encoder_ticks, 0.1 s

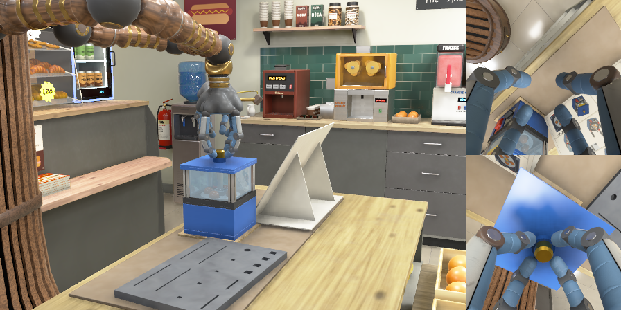R joints 30 92 -102 104 89 -78 -166, 646 -50 244, 0 0 -100, -50 -87 0, 37, tips 0 -28 179, 29 0 179, 0 28 179, -28 0 178. L joints 58 87 -97 120 84 -86 -44, 585 254 258, 0 0 -100, 28 96 0, 56, tips 0 38 179, 38 0 179, 0 -38 179, -38 0 179. Torso joints 512. Base. Camera 890 -1460 493, -14 97 -18, 99 14 -1
2387,3097,886,3232,3057,1166,162,37,0,-28,179,29,0,179,0,28,179,-28,0,178,2711,3032,947,3413,2998,1073,1548,56,0,38,179,38,0,179,0,-38,179,-38,0,179,512,0,0,2048

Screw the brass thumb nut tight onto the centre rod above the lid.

2387,3097,886,3233,3057,1165,170,34,0,-25,179,25,0,179,0,25,179,-26,0,178,2711,3033,948,3413,2999,1073,1548,56,0,38,179,38,0,179,0,-38,179,-37,0,178,512,0,0,2048
